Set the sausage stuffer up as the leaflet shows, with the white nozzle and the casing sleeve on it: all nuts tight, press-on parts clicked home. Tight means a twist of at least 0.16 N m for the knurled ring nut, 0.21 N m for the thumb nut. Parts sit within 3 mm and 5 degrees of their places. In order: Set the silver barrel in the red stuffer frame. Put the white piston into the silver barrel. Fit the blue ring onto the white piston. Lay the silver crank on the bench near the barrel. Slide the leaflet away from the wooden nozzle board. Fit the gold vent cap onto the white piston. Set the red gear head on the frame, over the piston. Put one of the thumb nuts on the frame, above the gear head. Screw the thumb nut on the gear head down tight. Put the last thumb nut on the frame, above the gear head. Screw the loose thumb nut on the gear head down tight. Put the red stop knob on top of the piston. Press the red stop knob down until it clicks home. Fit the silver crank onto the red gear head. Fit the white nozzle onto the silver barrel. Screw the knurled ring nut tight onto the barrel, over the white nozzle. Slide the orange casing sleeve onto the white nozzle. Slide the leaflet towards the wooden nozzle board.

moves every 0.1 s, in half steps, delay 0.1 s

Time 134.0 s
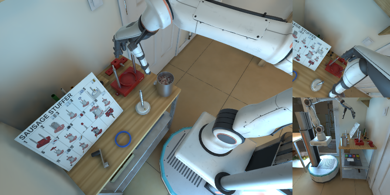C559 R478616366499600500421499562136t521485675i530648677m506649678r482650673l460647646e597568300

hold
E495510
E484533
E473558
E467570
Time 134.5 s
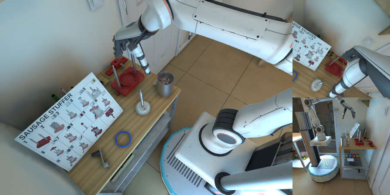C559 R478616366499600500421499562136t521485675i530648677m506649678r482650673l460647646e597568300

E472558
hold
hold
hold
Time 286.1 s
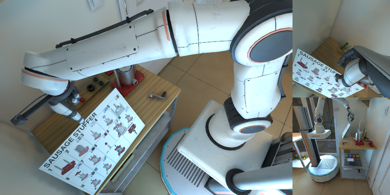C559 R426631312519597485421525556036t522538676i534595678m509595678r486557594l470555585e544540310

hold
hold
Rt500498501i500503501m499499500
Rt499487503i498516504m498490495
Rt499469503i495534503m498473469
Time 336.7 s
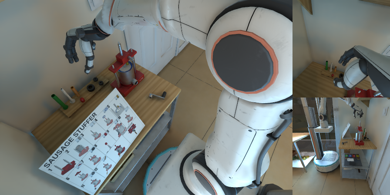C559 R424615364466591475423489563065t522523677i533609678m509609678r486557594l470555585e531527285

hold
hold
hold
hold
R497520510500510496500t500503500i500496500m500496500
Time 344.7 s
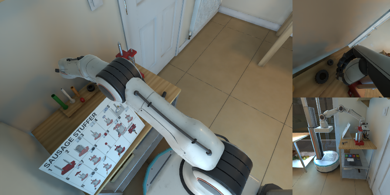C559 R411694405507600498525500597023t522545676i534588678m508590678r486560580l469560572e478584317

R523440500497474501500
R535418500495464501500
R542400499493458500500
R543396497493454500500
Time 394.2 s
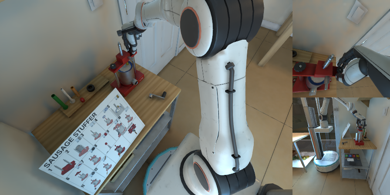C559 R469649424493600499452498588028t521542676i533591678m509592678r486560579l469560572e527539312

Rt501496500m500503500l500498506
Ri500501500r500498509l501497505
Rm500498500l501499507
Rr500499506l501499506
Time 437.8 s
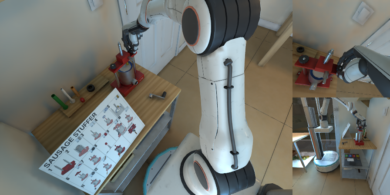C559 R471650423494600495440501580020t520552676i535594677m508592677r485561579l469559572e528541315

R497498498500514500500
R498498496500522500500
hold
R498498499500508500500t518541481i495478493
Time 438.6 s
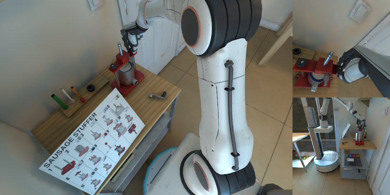C559 R470650423493600495447501585020t521552676i535594677m508592677r485561579l469559572e528540314

hold
hold
R501498498500500500500
hold
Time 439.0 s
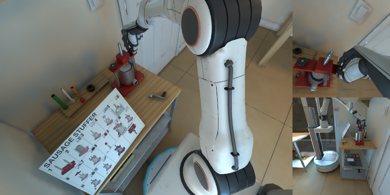C559 R471650423493600495446501584020t521552676i535594677m508592677r485561579l469559572e528540314

hold
hold
R499498497t516539482m500485494
Rt508519493i497490497m500493497
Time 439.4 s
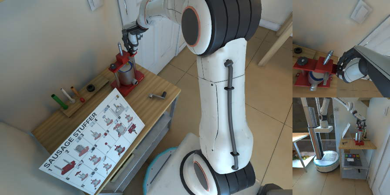C559 R471650423494600495444501583020t522552676i535595678m508592677r485561579l469559572e528541314

R497498498t499500500i500501500m500500501r501500500l499500500
R497498498500500500500t500499500m500501500
R499494497500496500500t501499500i500502500m500502500
R501478498500496500500t502499500i500502500m500502500
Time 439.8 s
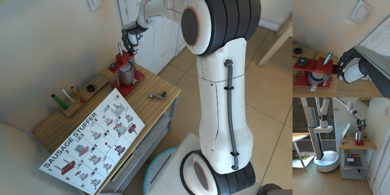C559 R470650423494600495444501583024t520550677i535596678m508593677r486561579l468559572e528541315

R503456499t501498500i500503500m500503500r499500500l501500500
R504444500t500489499i499505500m501506500r499497504l502498505
R505450499t500488499i499503500m501505500r500497509l501499505
R503470499t500491500i499500500m501501500r500500507l501499504
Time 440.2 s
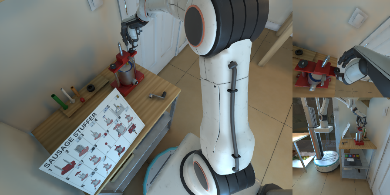C559 R471641423494600495443500582036t522543676i535601678m508599677r486559582l469558575e529539312

Ri499498501m500498501r500499504l502497505
Ri499496501m500496501r500500503l502497505
Ri500496500r500500503l501498504
Rr500500503l500500503
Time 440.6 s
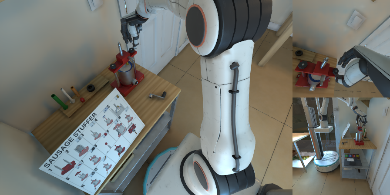C559 R471639424494600495443501582041t521536676i534599679m509598678r486558589l470555581e529538311

Rr500500503
R504498498l500501502
Rr500499502
hold
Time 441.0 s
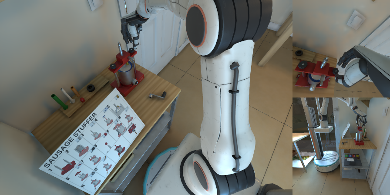C559 R471639424494600495443501582039t521536676i534596678m509596678r486558593l470555584e529538312

hold
R509484477497496498500m500499500
R517468452494492494500t501510498i499495499m500494498r500500498l501500499
R523452425492490490500t500502500i500498500m500497500r499500500l501500500
R525448406488488488500t500507499i499496500m500496499r500500499l500500499
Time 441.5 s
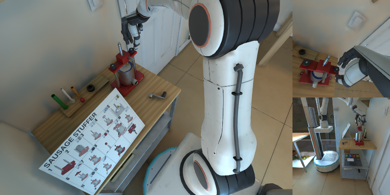C559 R473636419496600493441503580035t522539676i534595678m509594678r486557593l470556584e531536308

R518452397482492487500t501519495i499490498m500490497r500501497l500501497
R510458392479500485500t500502500i500499500m500499500r500500501l500500501
R487472395476512486500t499492502i501503501m500505502
R461490403477526489500m500507502
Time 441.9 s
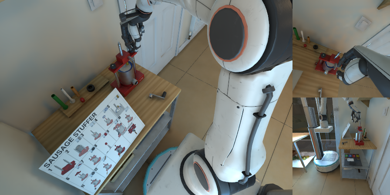C559 R477627398505598483438517577013t523553673i533587677m509586676r486557592l470556583e534530294

R433512428480536491500
R408528451484542495500i500501500
R396538467491542499500
R395540474495542501500
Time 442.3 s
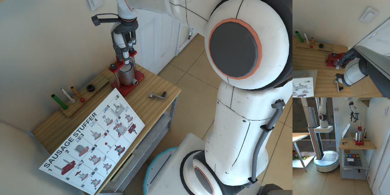C559 R464628381503595468460531586031t521540676i534592678m509593678r486557594l470556585e530529290

R395536469498544503500
R398536464500546504500
R405530461501548503500
R411526458504550500500
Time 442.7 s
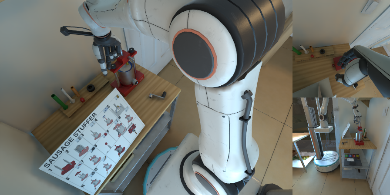C559 R443636375493594466486533593032t521540676i534593678m509593678r486557594l470556585e520532293

R421516461511552497500
R430512469516552493500
R425528489517540491500
R413554507519526490500
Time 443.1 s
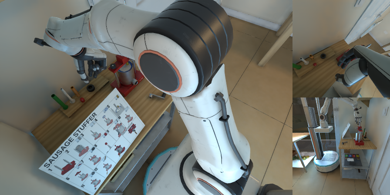C559 R424641367483595475522528593032t521540676i534593678m509593678r486557594l470556585e509536292

R414576517518510489500
R420584518515500490500
R431590515512494491500
R435598513510492492500
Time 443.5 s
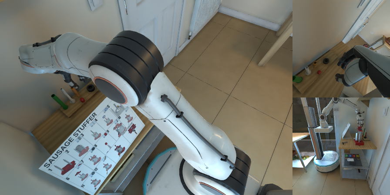C559 R404656370489599492539512591032t521540676i534593678m509593678r486557594l470556585e488552297

R444604509508488493500
R452604507507486492500
R465588505506488494500
R475568504505492496500
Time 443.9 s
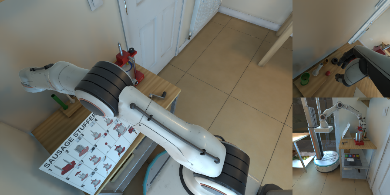C559 R391678372497600497532503595032t521540676i534593678m509593678r486557594l470556585e473572300

R489538503503494499500
R499512502
hold
R503498502
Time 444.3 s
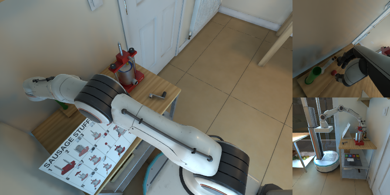C559 R387687372500600500528500596032t521540676i534593678m509593678r486557594l470556585e469581301

R503500502
R502508501
R503516499
R503528499
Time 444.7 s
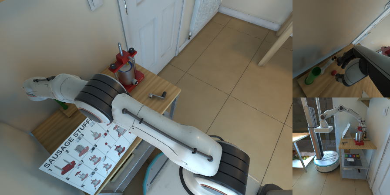C559 R387688373500600499528501596032t521540676i534593678m509593678r486557594l470556585e469581301

R502534501
R502540501
R502540501
R502532501
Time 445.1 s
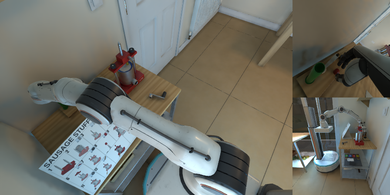C559 R387696373500600499528501596032t521540676i534593678m509593678r486557594l470556585e468586301

R503522499
R503512499
hold
hold
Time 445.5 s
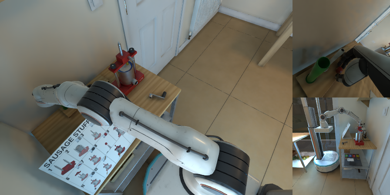C559 R387702373500600499528501596032t521540676i534593678m509593678r486557594l470556585e467589302

hold
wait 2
R503498502500502500500
hold
hold
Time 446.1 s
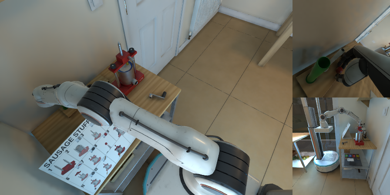C559 R387702373500600499528501596032t521540676i534593678m509593678r486557594l470556585e467589302

hold
Rt500505500i500495500m500495500
hold
Rt500505500i500494500m500495500
Rt500504500i500494500m500495500
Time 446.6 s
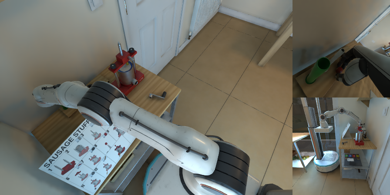C559 R387702373500600499528501596027t521543677i534590678m509590678r486557594l470556585e467590302

Rt500504500i500494500m500495500
Rt500499500i500500499m500495500
Rt501504499i499498499m500499499r500500499l501500499
Rt501510497i499496498m500498498r500500496l501500497
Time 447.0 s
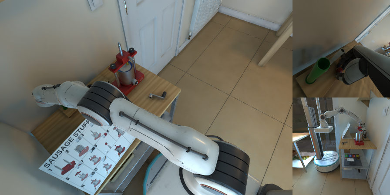C559 R387702373500600499528501596019t521545677i534585679m509585678r486557594l470556585e467590302

Rt501511497i499495499l501501496
Rr500500496l501501496
Ri499495499m500497499r500500496l501501496
Rm500496499r500501496
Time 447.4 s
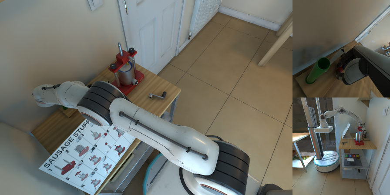C559 R387702373500600499528501596018t521546676i534585678m509585678r486557590l470556581e467590302

R502492501r500501496l500501497
R502484501i499494498m500496498r500501496l500501497
R503472499r500501496l500501497
R504460500t500510497r500501496l500501497
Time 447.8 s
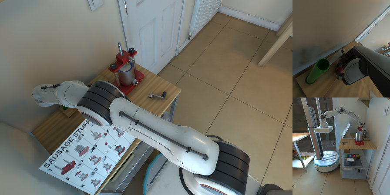C559 R387701373500600499528501596018t521546676i534585678m509585678r486558585l470558577e467589302

R503464499l500501497
R502480501r499502498
R503496499t501511497i499494498m500495498r499502498
hold
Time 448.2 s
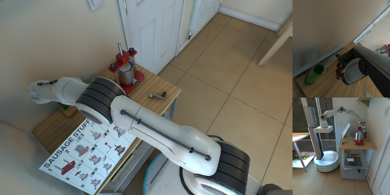C559 R387694373499600500529501596017t521546676i534585678m509585677r486559581l469559573e468585301

Rr500502499
R507488500t501512497
R520468498i499493498
R537444496499500502500
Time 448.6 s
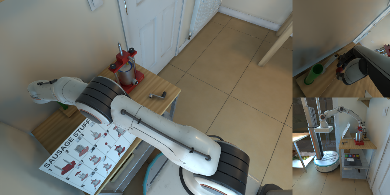C559 R388694373500600499528501596017t521547676i534585678m509585677r486561580l469559573e468584301

R552424498496500502500
R562414504496500502500
R566410513495500501500
R568414519494500503500
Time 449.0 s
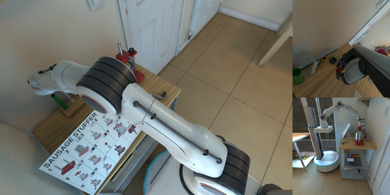C559 R399677373497600498528503596017t521547676i535585678m509585677r486561580l469559573e477566300

R570416527493500505500
R570416531493500505500
R565418536494498506500
R565418540496498507500
